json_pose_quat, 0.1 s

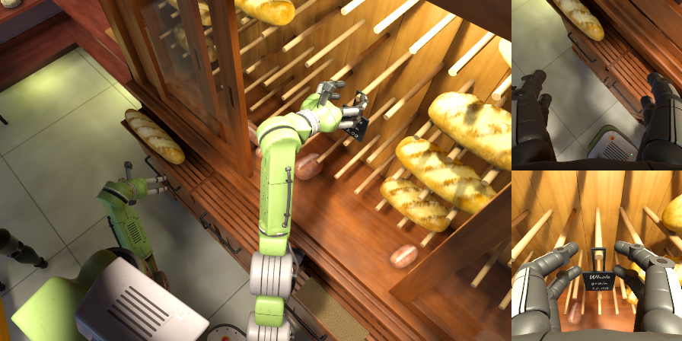R 719 4 638, 94 -15 -29, -16 -99 0, 45, tips 18 -31 146, 18 31 147, -18 31 147, -18 -31 147. L 354 527 196, 47 36 -81, 61 -79 0, 126, tips 18 74 147, 18 -74 147, -18 -74 147, -18 74 147. Camera 125 -204 1330, 38 34 -86, 60 -80 -5
{"right": {"position": [0.719, 0.004, 0.638], "rotation": [0.047, 0.801, -0.066, 0.593], "gripper": 0.045, "thumb": [0.018, -0.031, 0.146], "index": [0.018, 0.031, 0.147], "middle": [-0.018, 0.031, 0.147], "ring": [-0.018, -0.031, 0.147]}, "left": {"position": [0.354, 0.527, 0.196], "rotation": [0.099, -0.899, -0.310, -0.293], "gripper": 0.126, "thumb": [0.018, 0.074, 0.147], "index": [0.018, -0.074, 0.147], "middle": [-0.018, -0.074, 0.147], "ring": [-0.018, 0.074, 0.147]}}

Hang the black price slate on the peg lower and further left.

{"right": {"position": [0.722, 0.003, 0.638], "index": [0.018, 0.030, 0.147], "middle": [-0.018, 0.030, 0.147], "ring": [-0.018, -0.030, 0.147]}}
